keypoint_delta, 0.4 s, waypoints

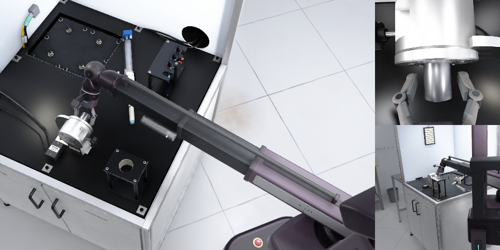R -285 1370 773, -25 82 -52, -92 -3 39, 53. Camera 1487, 6 87 49, 100 -7 0

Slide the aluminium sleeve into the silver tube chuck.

R509499523517501493486501507
